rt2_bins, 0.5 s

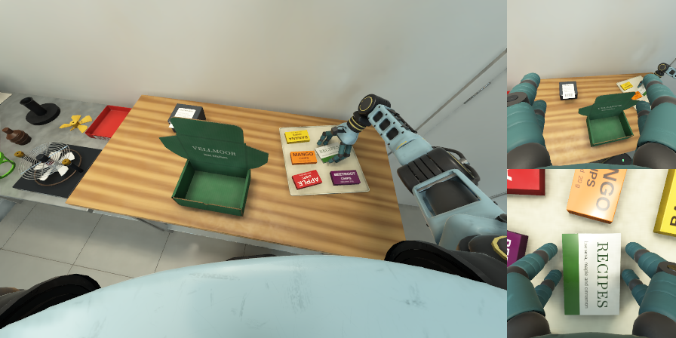R 527 -352 25, -9 36 -93, 97 23 0, 76, tips 19 -46 131, 19 46 131, -19 47 131, -19 -47 131. L 368 321 562, 79 -47 -39, -46 -88 13, 112, tips 19 66 131, 19 -66 131, -19 -66 131, -19 66 131. Base. Head -5 60. Camera 120 -6 647, 49 -5 -87, -9 -100 0

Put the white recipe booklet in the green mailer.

0 129 128 128 128 128 128 157 128 136 128 128 116 127 128 116 127 128 140 127 127 128 128 128 128 128 0 128 128 128 128 128 128 128 128 128 128 128 128 128 128 128 128 128
